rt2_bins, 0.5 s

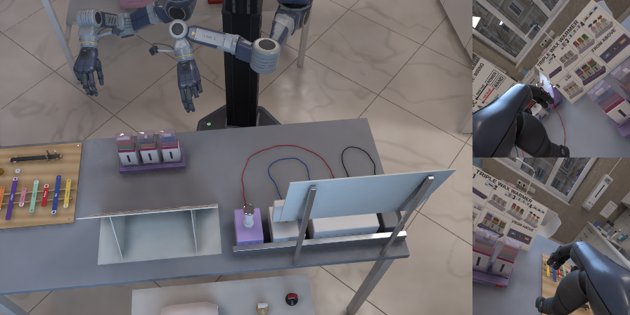R 432 -457 273, 31 13 -94, 95 -4 30, 57, tips 15 11 124, 24 83 126, 6 83 126, -10 41 66, -21 39 59. L 456 -117 273, 21 20 -96, -95 -17 -25, 77, tips 15 -1 125, 24 -93 125, 6 -93 126, -10 -40 66, -22 -39 59. Base. Camera 1499 183 1520, -55 -8 -83, -12 99 -1

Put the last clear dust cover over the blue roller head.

0 128 128 128 128 128 128 103 128 128 128 128 128 128 128 128 128 128 128 128 128 128 128 125 131 129 129 128 129 50 128 128 128 128 128 128 128 128 128 128 128 128 128 128 128 128 128 128
